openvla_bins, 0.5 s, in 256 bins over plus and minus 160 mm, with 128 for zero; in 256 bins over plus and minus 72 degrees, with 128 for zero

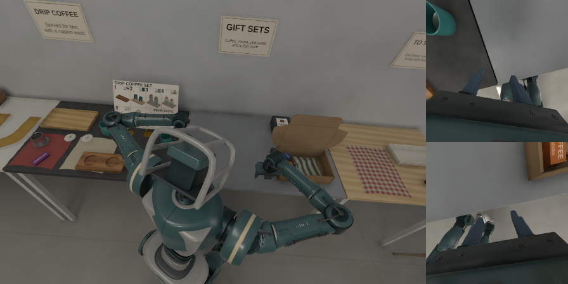R 253 174 1086, -5 49 87, 100 8 1, 59. L -166 36 1160, -5 66 75, 84 44 -33, 57. Base. Camera 1058, 5 -66 -75

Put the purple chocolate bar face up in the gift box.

128 128 128 128 128 128 136 128 128 128 128 128 128 133 71 193 128
